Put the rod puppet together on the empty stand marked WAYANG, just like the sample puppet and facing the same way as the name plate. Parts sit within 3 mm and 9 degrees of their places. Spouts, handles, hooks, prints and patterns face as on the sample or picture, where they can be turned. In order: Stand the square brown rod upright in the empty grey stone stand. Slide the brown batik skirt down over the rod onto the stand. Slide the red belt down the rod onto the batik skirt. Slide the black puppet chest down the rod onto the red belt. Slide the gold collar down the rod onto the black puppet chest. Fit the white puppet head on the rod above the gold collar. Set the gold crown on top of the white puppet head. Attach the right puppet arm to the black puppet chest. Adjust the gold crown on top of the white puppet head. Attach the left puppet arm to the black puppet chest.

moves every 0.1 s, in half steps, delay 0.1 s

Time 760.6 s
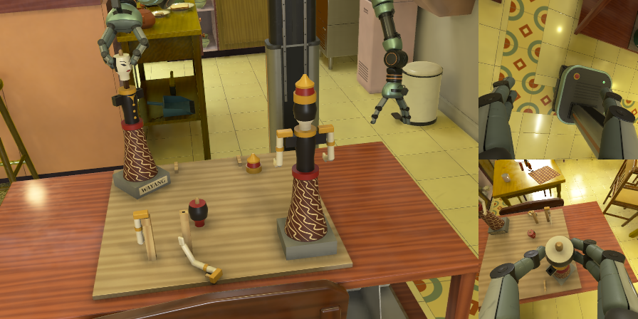C528 R422596576500570428400500501036t500474645i512526646m488528646e435576694 L634722741490595470406481473126t500575645i512426647m488426647e627597793

hold
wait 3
R502498503
R502502503
R502508503
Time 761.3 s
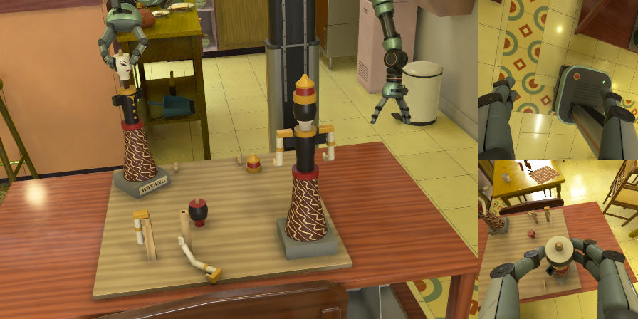C528 R422596576499570428400500501036t500474645i512526646m488528646e435576694 L634722741490595470406481473126t500575645i512426647m488426647e627597793

R504510502
R503510501
R501510502
R499512503
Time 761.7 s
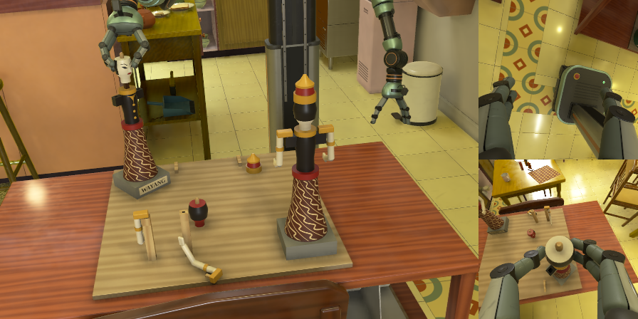C528 R423598576499569428400500501036t500474645i512526646m488528646e436577694 L634722741490595470406481473126t500575645i512426647m488426647e627597793

R501516502
R501518502
R501520502
R498520501
